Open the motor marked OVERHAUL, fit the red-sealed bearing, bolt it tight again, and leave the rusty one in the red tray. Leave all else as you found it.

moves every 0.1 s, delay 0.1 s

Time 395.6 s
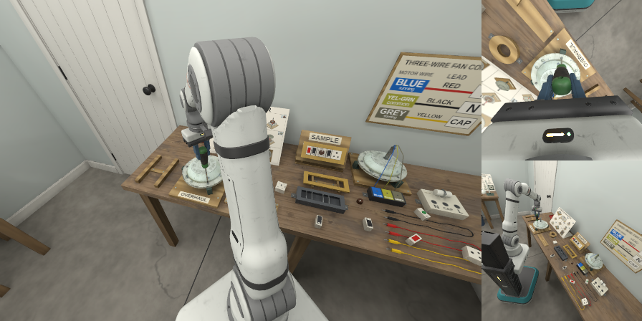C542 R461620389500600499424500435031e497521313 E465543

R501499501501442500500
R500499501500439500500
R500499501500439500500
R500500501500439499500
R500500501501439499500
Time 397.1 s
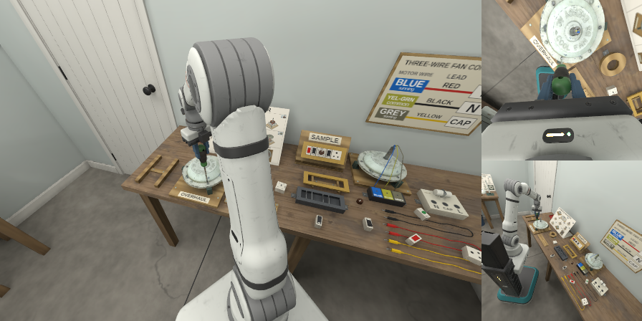C542 R461619390500600500564500577031e497521313 E465543

R500500499500438500500
R500500499500438500500
R500500499501439500500
R500499499501439500500
R501499499501443500500
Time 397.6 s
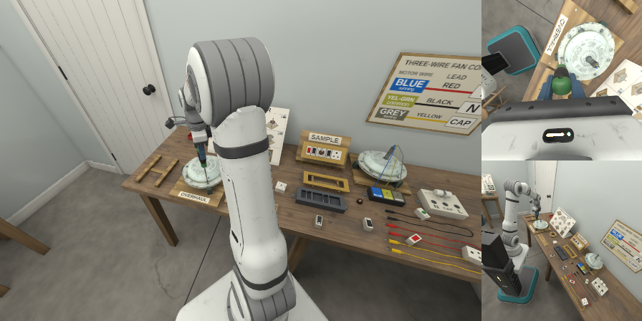C542 R460620389500600500458500591031e497521313 E465543

R501499499500464500500
R500500499500486500500
R500500500
hold
hold
R500500500
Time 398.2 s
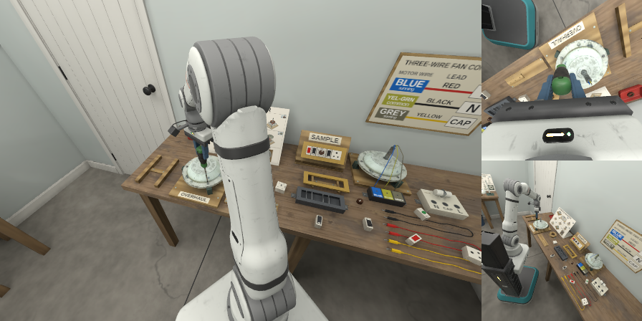C542 R461620389500600500423500564031e497521313 E465543

R500502500
R500505499
R500508499500504500500
R500506500500525500500
R500505500499547500500
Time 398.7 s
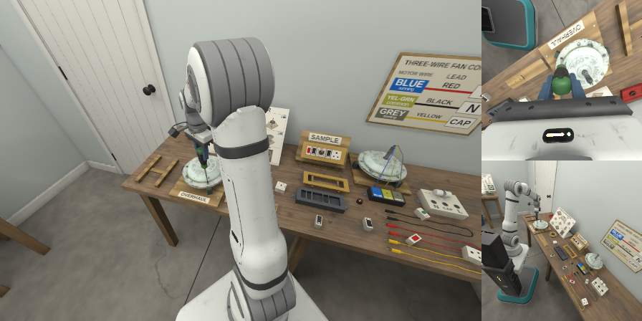C542 R461621389500600501427499569031e497521314 E465543

R500504501499559500500
R500504501499561500500
R500504501499562500500
R500504501499562501500
R500504500499562501500
